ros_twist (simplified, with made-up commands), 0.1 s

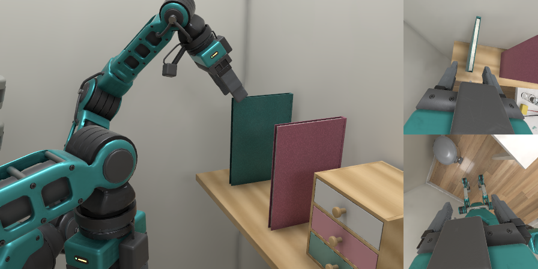R 346 8 1136, 0 0 -100, 0 -100 0, 94. L 320 508 1307, 43 40 -81, 68 -73 1, 60. Camera 618 -336 1522, -38 86 -33, 91 40 0

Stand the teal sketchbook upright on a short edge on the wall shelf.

right_twist: {linear: {x: 0.000, y: 0.000, z: 0.000}, angular: {x: 0.00, y: 0.00, z: 0.00}}
right_gripper: {position: 0.094}
left_twist: {linear: {x: -0.066, y: -0.058, z: 0.120}, angular: {x: 0.00, y: 0.00, z: 0.00}}
left_gripper: {position: 0.060}
